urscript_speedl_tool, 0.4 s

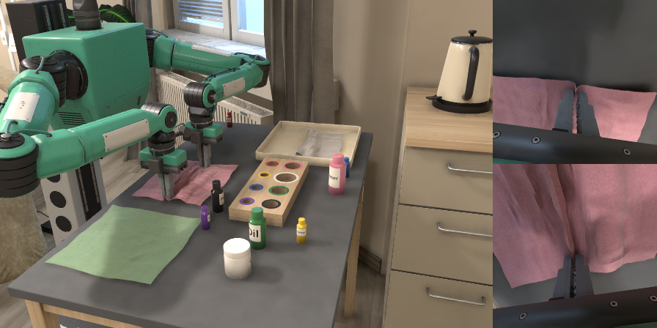R -225 540 1041, 0 100 1, 92 0 -39, 3. L -144 540 1232, 0 100 -1, 92 0 -39, 6. Base. Camera 1355, -1 41 91, 100 4 0

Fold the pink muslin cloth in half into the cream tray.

speedl(in_tool([0.000, 0.000, -0.041, 0.00, 0.00, 0.00]), a=5) # right
rq_move(244) # right
speedl(in_tool([-0.002, -0.001, -0.040, 0.01, 0.00, 0.00]), a=5) # left
rq_move(251) # left
set_base([0.000, 0.000, 0.000])
